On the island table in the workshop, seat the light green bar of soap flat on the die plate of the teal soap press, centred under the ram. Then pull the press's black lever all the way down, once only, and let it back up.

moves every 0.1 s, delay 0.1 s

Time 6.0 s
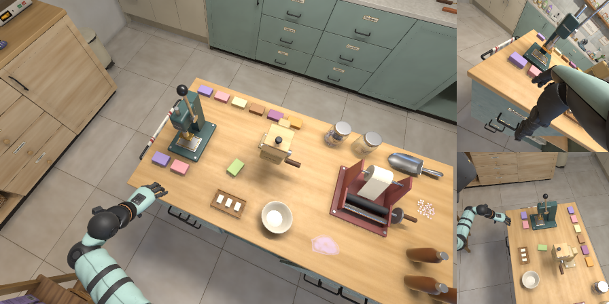C565 R420705292500600500539500592096t515488623i526605624m505606625r484606622l460602603e454644209

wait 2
Rr501490501l500498501
Rr504458494l505476507
Rr505437467l511447495
Rr503451447l512441467
Rr501479455l507464454
Rl501491467
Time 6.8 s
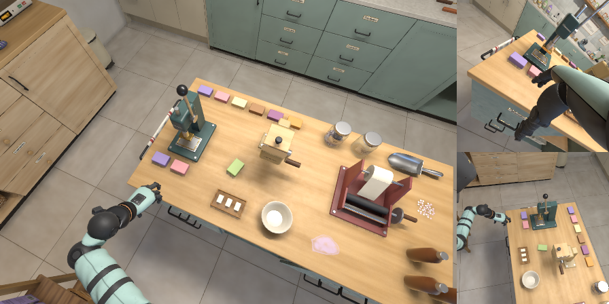C565 R420705292500600500539500592096t515488623i526605624m505606625r489542589l472547596e454644209

Rr500500493l499502486
Rl500501494
R508501502501501501500t500503501i500499500m500499500
R520502505503502504500t500507502i500497501m500496500r500501498l500500497
R533504509504504506500t500503501i500499500m500498500r500501500l500500499
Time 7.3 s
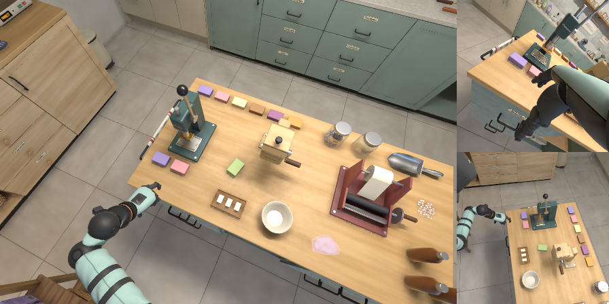C565 R423705292499600501540500591096t515489623i526604625m505606625r489540566l473538560e458645208

R541505511506505508500t500499500
R546505514507505509500t500497499i500501500m500501500r500500501
R551507513507506509500
R551506515508506510500
R551506514508506510500
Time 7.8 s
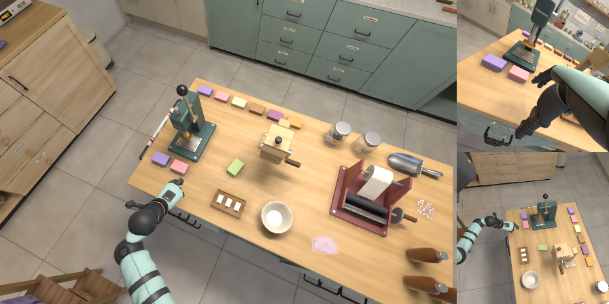C565 R446708300484598513550497587096t515490624i526604625m505604625r489540566l473538559e475649197

R551506514509507510500
R550506514509507511500
R550507513508506511500
R551507514508506510500
R551506514508507510500
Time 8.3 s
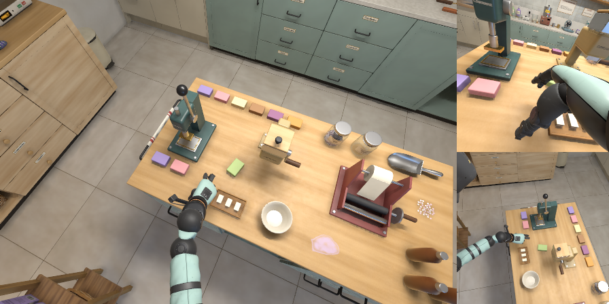C565 R471711308469591527559496580096t515489623i526604625m505604625r489540566l473538559e479649190

R551506514508507510500
R551507514508506510500
R551507515508506510500
R548506514507506509500
R544506512506506508500
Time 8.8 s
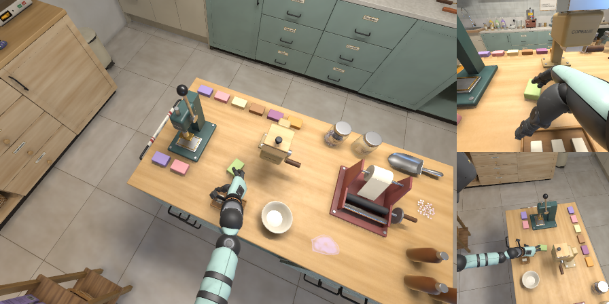C565 R498714317456578544569497572096t515489623i526604625m505604625r489540566l473538559e482649198

R538505510505505507500
R530504508504504506500
R519503505503503503500
R508501502501501501500
hold
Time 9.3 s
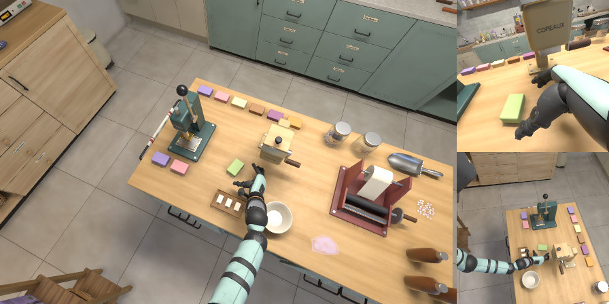C565 R517716323452568555575500566096t515489623i526604625m505604625r489540566l473538559e491646210

hold
R494504506t500505501i500498501m500498500
R489509512500500499500t500504501i500496501m500499500
R485512517t500508502i500497501m500497500r500500499
R484514518t500501500i500502499m500499500r500499500
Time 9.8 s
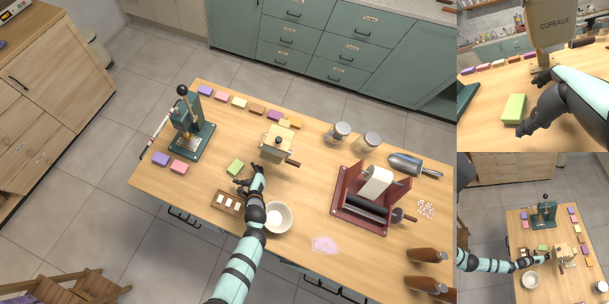C565 R514718325452568555575500566094t515493624i525601626m505603625r489540566l473538559e491646212

R485511517i500501499m500497500
R489509513t500504501i500501500r500500499
R491508509t500499500i500504499m500499500r500501500
R493506508i500502499m500499500
R496503505t500503500i500502499m500497500
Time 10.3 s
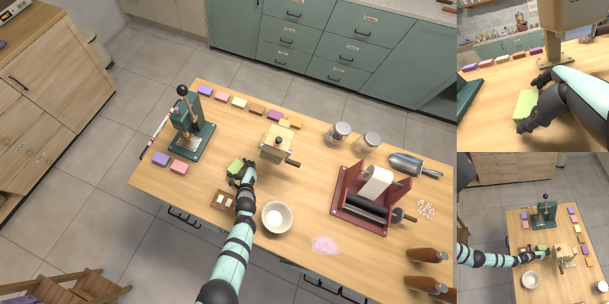C565 R507724333452568555575500566088t515497625i525599626m505600625r489540565l473538559e492643223

R499501501t500511501i500498500m500494500r500500497l500500498
Rt500498499i500500499m500501500r500499500l500499500
Rt500496499m500499500
Rt500494499i500497500m500496500r500500502l500500501
Ri499494500m500491500
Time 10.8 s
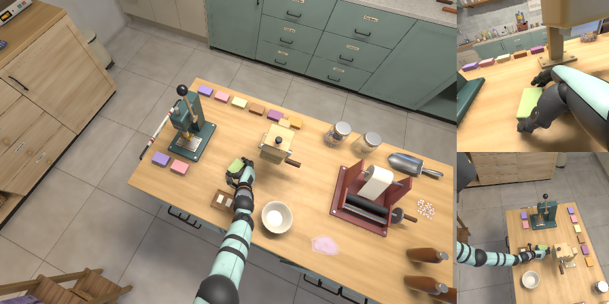C565 R506725334452568555575500566086t515497625i525599625m505598625r489540565l473537559e492642225

Ri499491500m500490500
Ri499490500m500490500
Ri500495500m500495500
Ri500495500m500499500
Rt500502500i500500499m500499500
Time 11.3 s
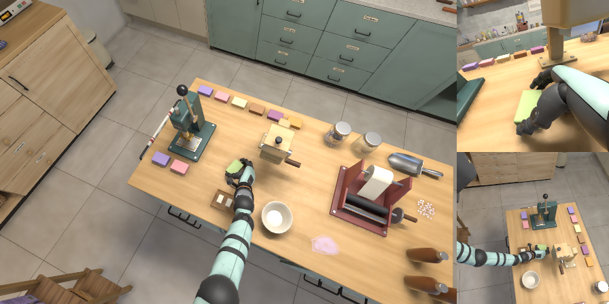C565 R506725334452568555575500566076t515495624i524586625m505586625r489540566l473538559e492642225

Rt500509501i500497500m500496499r500500498l500500499
Rt500516502i500495500m500492499r500500497l500500497
Rt501520501i499492500m500490498r500500497
Rt501518501m500489498r500500497l500500498
Rt501519501i499492500m500487498r500500497l500500498
Rr500500497l500500498
Rr500500497l500500498
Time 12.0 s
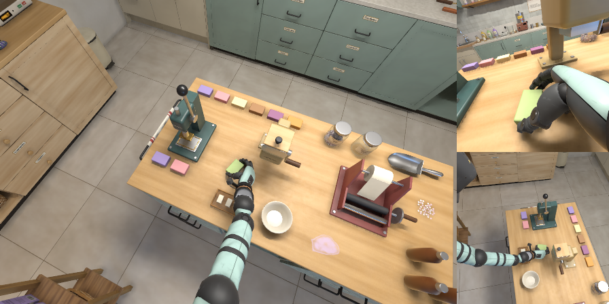C565 R506725334452568555575500566071t515499625i524584625m505585625r489540561l473538555e492642225

R500498500r500501497l500501498
R500489500
R500480500
R500478500t500519501r500501498l500501498
R500480500
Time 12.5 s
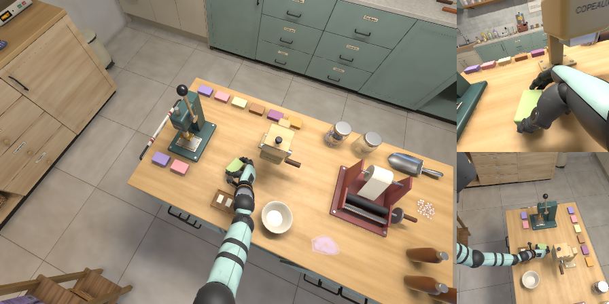C565 R506719334452569555575500566071t515498625i524583625m505585625r488541558l473539553e491644220

R500488500
R500496500
hold
hold
hold
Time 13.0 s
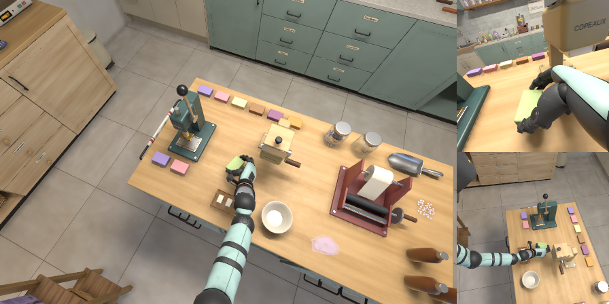C565 R506715334452569555575500566071t514498625i524583626m505585625r488542556l472539551e489645217

R500500500 B499504497
B497511491
B495518484
B493525478
B491533472
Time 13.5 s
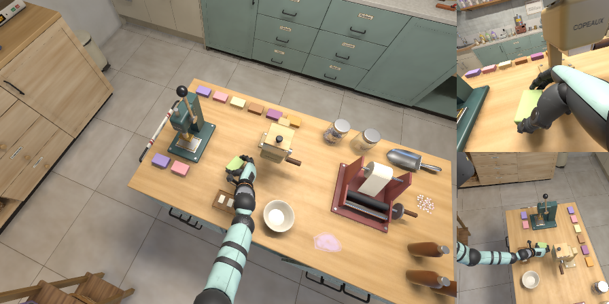C565 R506715334452569555575500566071t514498625i524583626m505585625r488542556l472539551e490645217

B489540466
Rt502519501r500501500l500501499 B488546461
B487551457
B486555453
B485559449
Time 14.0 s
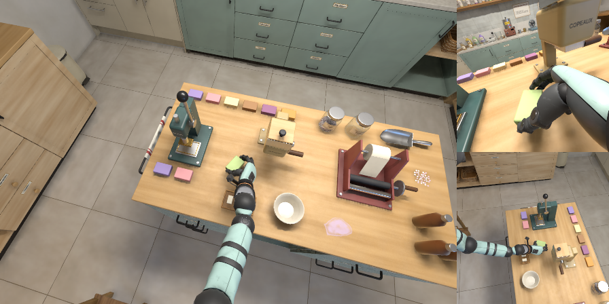C565 R506715334452568555575500566071t515498625i524583626m505585625r488543556l472540550e492645217

B485563446
B485566444
B484567443
B484567443
B484567443
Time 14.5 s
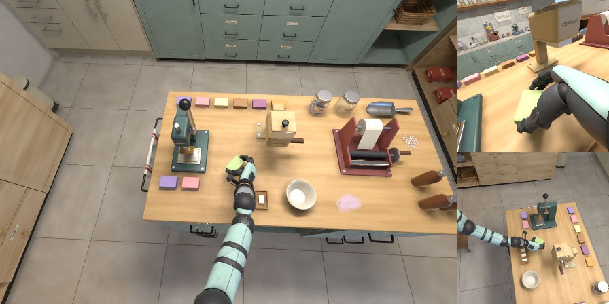C565 R506715334452568555575500566071t515498625i524583626m505585625r488543556l472540550e493645217

B484567443
B484565445
B485562447
B486558450
B486554453
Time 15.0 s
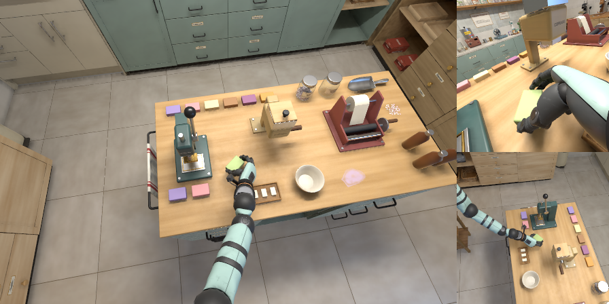C565 R506715334452568555575500566071t515498625i524583626m505585625r488543556l472540550e492645217

B487549458
B489544463
B490537468
B492530473
B493524479
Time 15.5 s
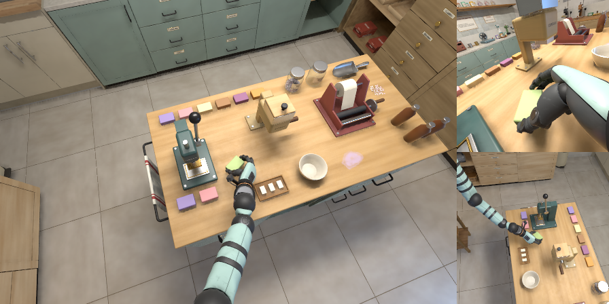C565 R506715334452568555575500566071t515498625i524583626m505585625r488543556l472540550e491645217

B495517486
B497509493
Rt500519501m500489499
hold
hold
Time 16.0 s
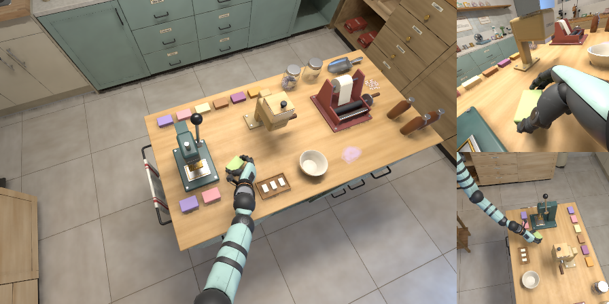C565 R506715334452568555575500566071t515498625i524583626m505585625r488543556l472540550e489645217

hold
R491496493499503500500
R481492484499507500500
R469491474498512501500
R464489471499515500500
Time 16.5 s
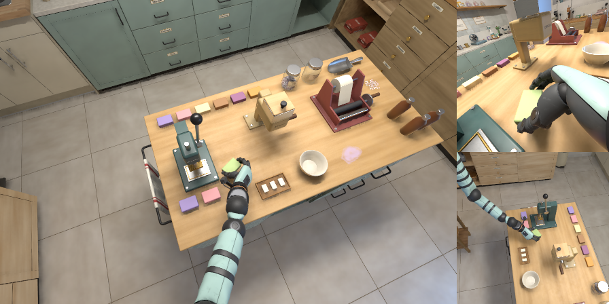C565 R501712330456569557580501560071t514498625i524583626m505585626r488543556l472540550e485647211

R462491471499515500500
R464494473500515500500
R465497477501515500500
R465503478501514500500
R467506481501513499500
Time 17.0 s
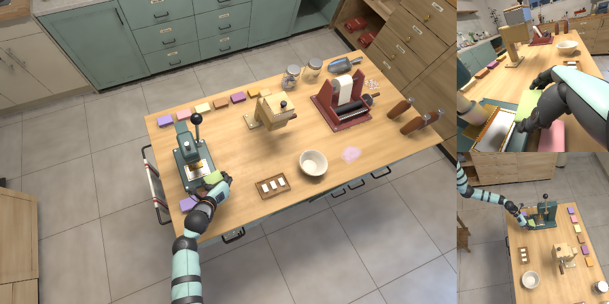C565 R480709314475569568594501533071t514498625i524583626m505585626r488543556l472540550e478649194

R473507486501511499500
R480506491501508499500
R490504495
R496501499500501500500
hold
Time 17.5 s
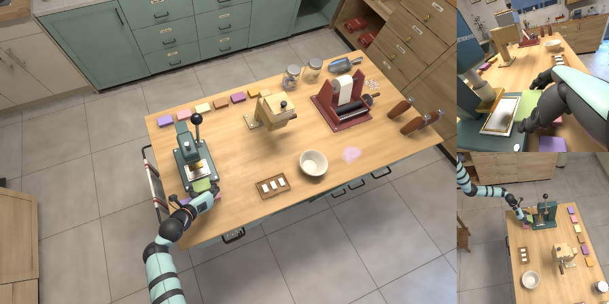C565 R472712309485568571598499522071t514498625i524583626m505585626r488543556l472540550e474649199

hold
R498502509
R495504519
R492504527
R491505529
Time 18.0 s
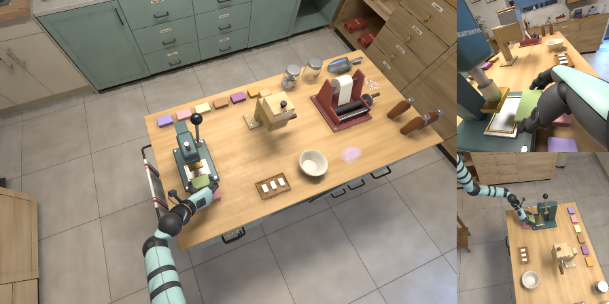C565 R470713314484568571598500522071t514498625i524583626m505585626r488543556l472540550e472648203

R490504529
R490502527
R492503520t502519501
R494504515
R497506508
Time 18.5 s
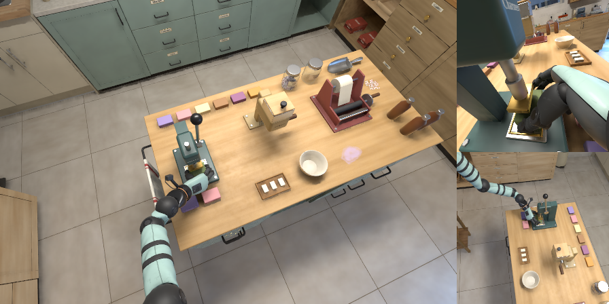C565 R465715328485568571598500522071t515498625i524583626m505585626r488543556l472540550e463643219

R499506503
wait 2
Rt501514501i500495500m500491499
Rt500505501i500498500m500497500
Rt500499500i500501500m500501500
hold
R500502500i500501500m500501500
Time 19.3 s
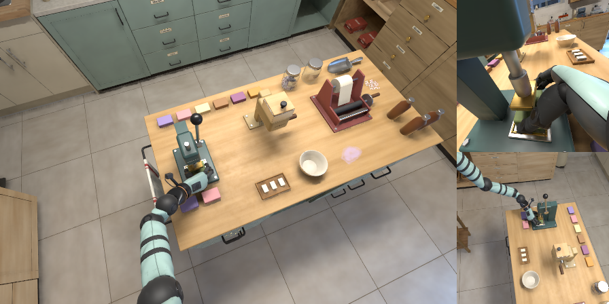C565 R464717330485568571598499522074t515496625i524584626m505585625r488543556l472540550e461641224

Rt500500501i500501500m500502500
Rt500498500i500503500m500504500
Rt500494499i501509500m500511501r500499503l500499503
Rt500494498i501511500m500516500r500499505l501498505
Rt500496499i501510500m500517500r500499505l501497506
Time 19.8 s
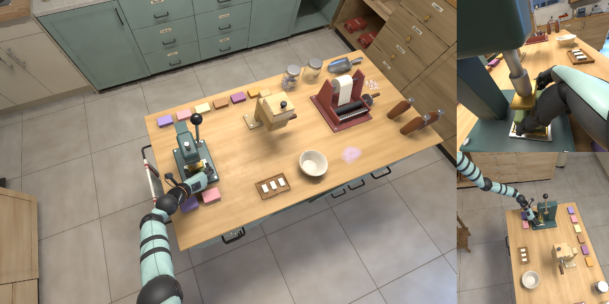C565 R464717330485568571598499522085t515491624i525591626m505592626r488542558l472540552e461641224

R501499499m500506500r500499505l500499505
R503495492t500499500i500504500r500499504l500500504
R507492483t500501500m500498500r500499504
R509488476
R511483472t500502501
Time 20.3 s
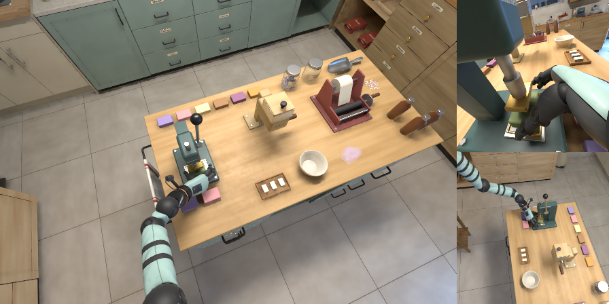C565 R466715326485569571598500522096t515489623i525600626m505602626r489541565l473538559e464644218

R512480469t500502501
R513478469t500503501
R510482476
R507488484
R503494493
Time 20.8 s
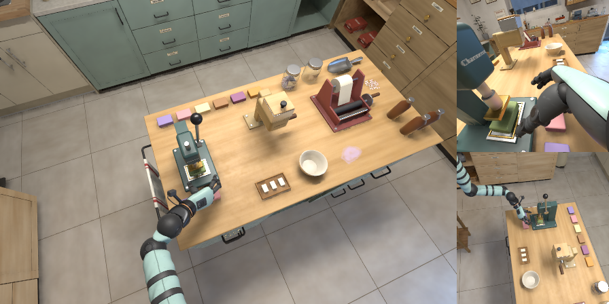C565 R473704310484569571598500522093t515493624i525601626m505601625r489540566l473538559e475649197

hold
R500500500
hold
hold
Ri500501500r500499501
Rt500498499i500502499m500501500r500498513l501498506
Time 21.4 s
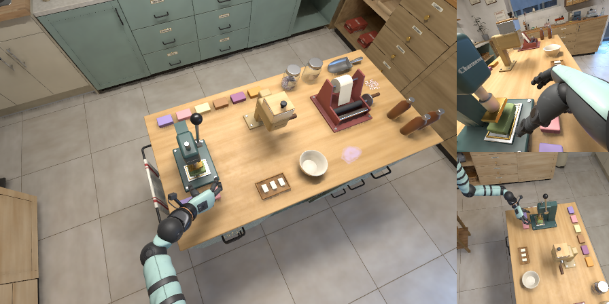C565 R473703308485568571598500522093t515493624i525601626m505601625r489540566l473538559e476649196

Rt500496499i500504499m500503500r500507537l500500526
Rt500495499m500505500r497544552l496525546
Ri500503499r495561540l489555539
Rr496550516l488558516
Rr497528500l493535498
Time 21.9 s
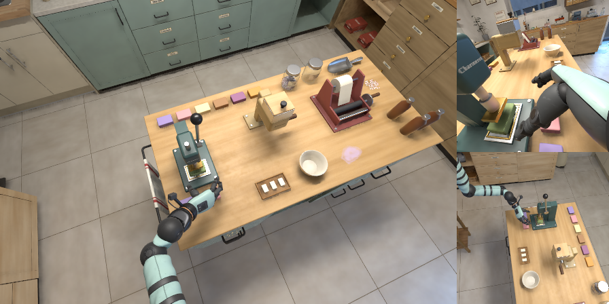C565 R473703308485568571598500522096t515488623i526604625m505606625r486588624l466576610e476649196

Rr499512498l497513495
Rl498507496
hold
hold
Rl500501500
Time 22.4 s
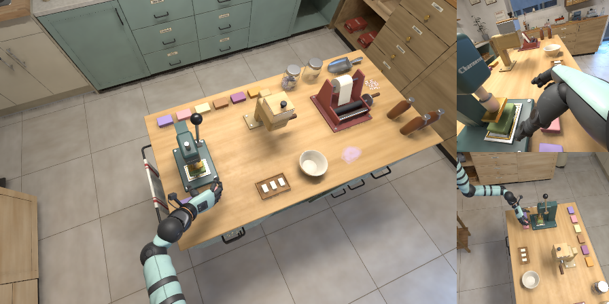C565 R473703308485568571598500522096t515488623i526603625m505606625r484606622l460602603e476649196

hold
R499498500500500499500t500507501i500499500m500498500r500498500l500498501
R498489498500498496500t500510501i500496500m500495500r500495500l501496502
R497478497500495493500t500512501i499494500m500492500r501492500l501494503
R496469495499492490500t500506500i499494499m500490500r501490500l501493503
R495463496499490487500t500506500m500489500r501490500
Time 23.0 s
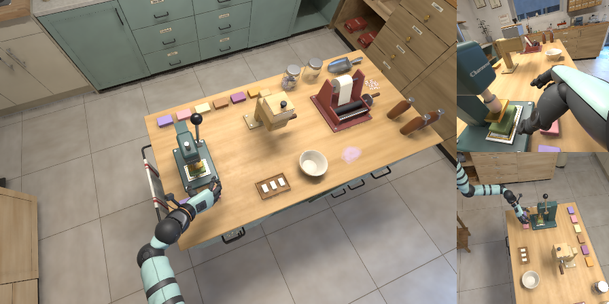C565 R472697307486570570596492527083t515499624i525595627m505599625r485599622l461597606e477649193

R495461496500489486500t500505500i500495499m500495500r500496500l501495502
R495460496500489485500i500498499m500495500r500496500l501495502
R494460496499489485500t500504500i500501500m500499500r500497500
R494460497499489485500t500508500i500498500m500497500r500497500
R495461498500489485500t500499500i500498500
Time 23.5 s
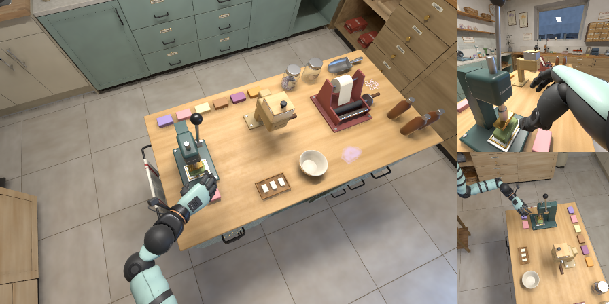C565 R470677305491574567585470544070t515505624i524590625m505590625r485590622l463590609e480649190

R496462498500490486500t500497500
R496462500499490486500
R495463501499489485500
R495464502499489485500
R496464502499489485500
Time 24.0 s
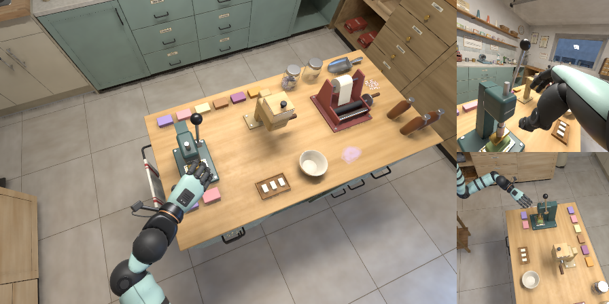C565 R467654304500576565559448562068t515505624i524588625m505589625r485589622l463589609e481649189

R497464504499489485500
R498466505498490486500
R497466507498490486500
R497467510498490485500
R499469512497490485500
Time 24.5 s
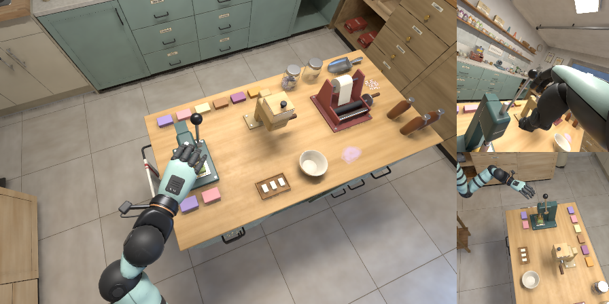C565 R466636306507577563533438572068t515505624i524588625m505589625r485589622l463589609e478649193

R499470516497490485500
R500473521497491485500
R502477527497491485500
R505487534496492485500
R509499537496494488500
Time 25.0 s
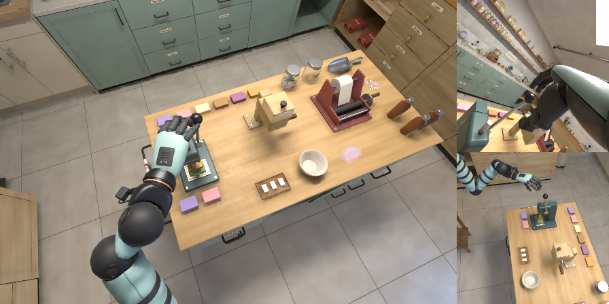C565 R466621317519577561500438578068t515505624i524588625m505588625r485589622l463589609e469647209

R510514533498496493500
R511527525499498497500
R509532516
R506528510500500500500
R504525504499500500500
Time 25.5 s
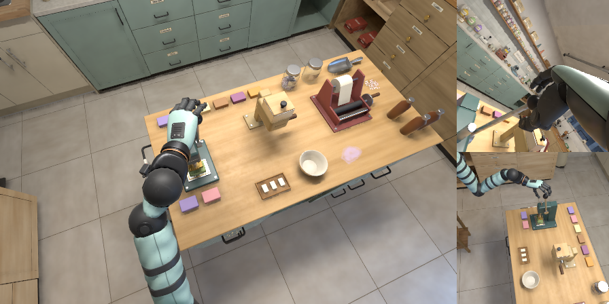C565 R472629333525577559487442581068t515505624i524588625m505588625r485589622l463589609e473646213

R504519502499500500500
R502511500
hold
R500500500
hold
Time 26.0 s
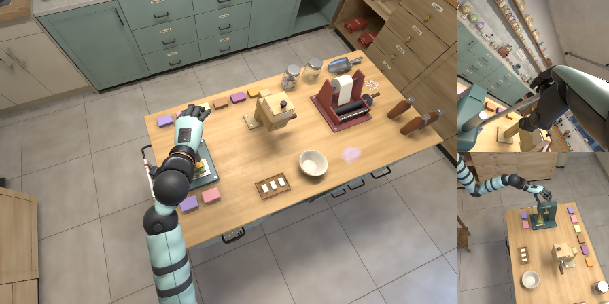C565 R473637334525578558487444582068t515505624i524588625m505588625r485589622l463589609e474647210

R501501498501500500500
R504503491504500502500
R508506482508500503500
R511510474512500505500
R512514469515500506500
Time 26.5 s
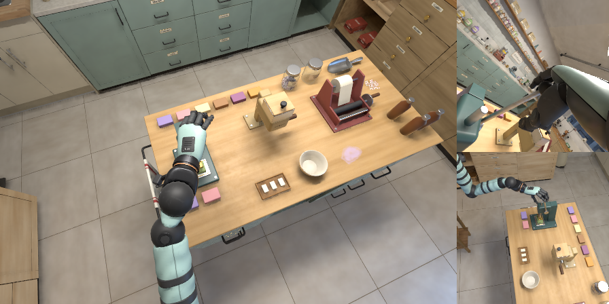C565 R476639329523573564489436576069t515505624i524588625m505589625r485589622l463589609e477648202

R512519468517500507500
R512522469517500507500
R511526471517500507500
R511529473517500507500
R510531476517500507500m500498500
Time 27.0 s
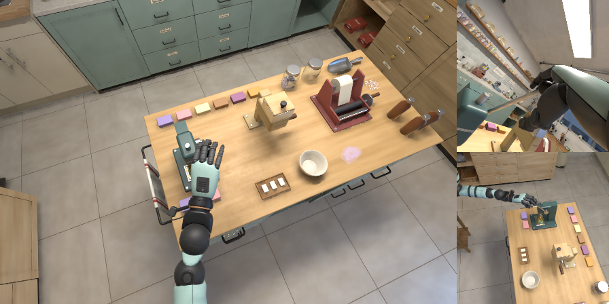C565 R482649313515552584499415553069t515505624i524588625m505590625r485589622l463589609e480648175

R508533479517500507500
R507532483515500506500m500497500
R506529487513500505500
R504524491510500504500
R503520494508500503500m500497500
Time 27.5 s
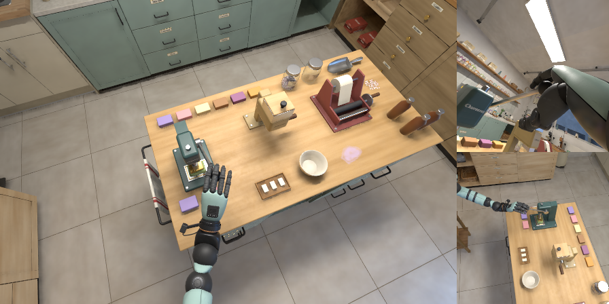C565 R486664304510528595510404527069t515505624i524588625m505589625r485589622l463589609e479647170

R502517496507500503500
R502517495505500503500
R502515494m500490500
Ri500496501m500486501
Ri499494501m500483501r500498500
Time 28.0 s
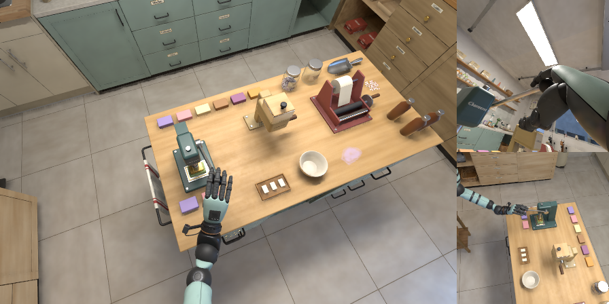C565 R486667304508519598513402518076t515505624i525593625m505599624r485591622l463589609e479648175

Ri499493501m500481501r500497500
R503510494499501501500i499492501m500479501
R502503496497501500500i499492501m500478500r500497500
R501495499493501498500i499492501m500477500
R499485505489501496500m500479499
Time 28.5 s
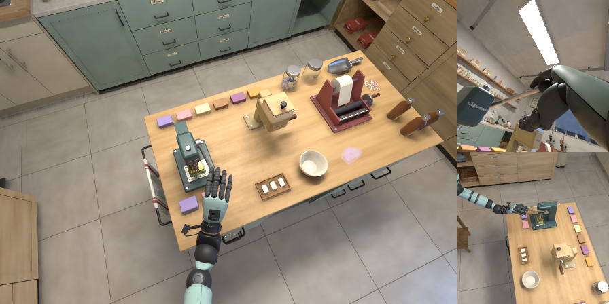C565 R486666304509523597511403522070t515505624i524588626m505592625r486588622l463589609e479647174

R496475511487500495500m500483499r500501500
R493469516486500495500i500502499m500492499
R492469518485500494500i500504499m500499500
R491470521485500494500i500504500m500502501
R491472523485500493500m500504501
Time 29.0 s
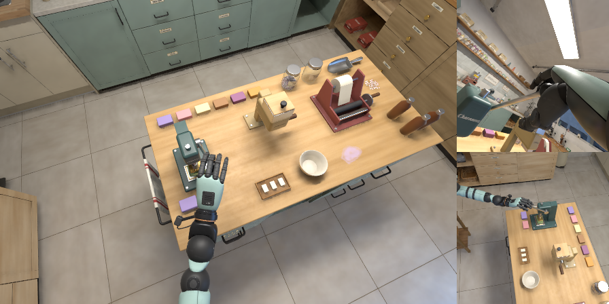C565 R483652311513547587502412547061t515505624i524587625m505575624r485588622l463589609e479647170

R490475524484500493500i500501500m500506501
R489477526484500494500m500508500
R489479528485500494500m500508500
R489483528486500494500m500507500
R489488525487500495500m500505500
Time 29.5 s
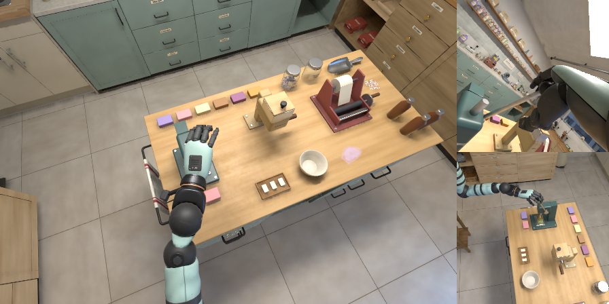C565 R477640326521570568491432572068t515505624i524588625m505587625r485589622l463589609e478649194

R490491522488500496500m500504500
R493494517491500497500
R495496512494500497500
R497499506
Rm500498500
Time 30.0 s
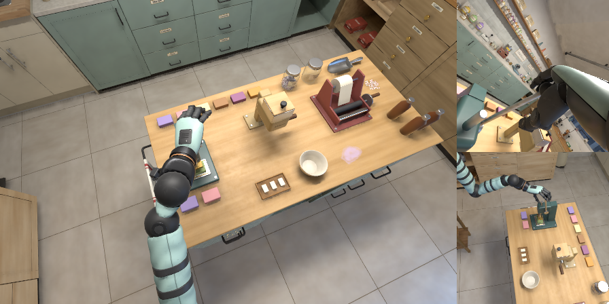C565 R473637334525578558487444582070t515505624i524588625m505591625r485589622l463589609e475647209

hold
hold
R498488499501500501500t500498500i500502500m500502500r500502500l500502500
R495476496t500495500i501506500m500505500r499506500l499505499
R492466490502500501500t500492500i501509500m500509500r499509500l499506498
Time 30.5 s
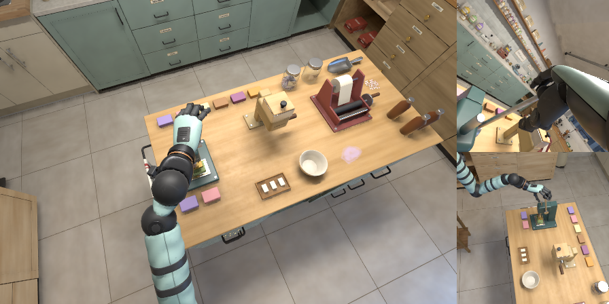C565 R473634333525577558487443581071t515504624i524589625m505590625r485590622l463590609e474647210

R489463482t500490500i501510500m500510500r499509500l498507497
R486467473t500489499i501510499m500511500r499510500l498507497
R483475466t500492499i501507499m500508500r499509500l498507496
R485487468
R489497476l499503498
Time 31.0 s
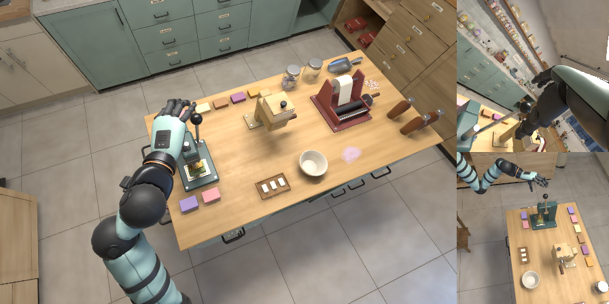C565 R465617320524576560488441580096t515489623i526605625m505605626r484605622l461599605e467645216

R495501487
R498502496
R500501500
hold
hold
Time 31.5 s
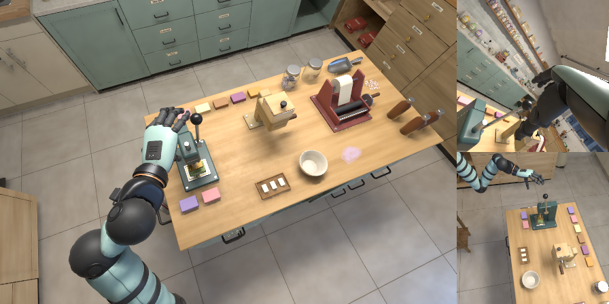C565 R463617315524577559488442580096t515488623i526605624m505606626r484607622l461599605e464645215

hold
hold
hold
hold
hold
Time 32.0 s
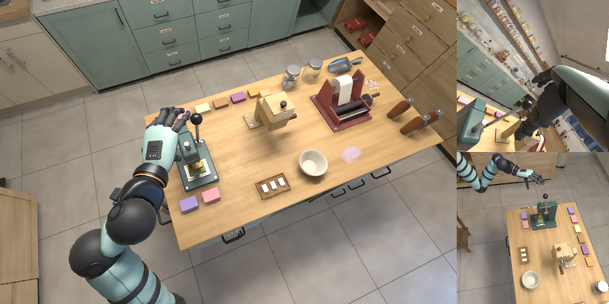C565 R464617315524577559488442580096t515488623i526605624m505606626r484607622l461599605e464645215

hold
hold
hold
hold
hold
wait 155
done
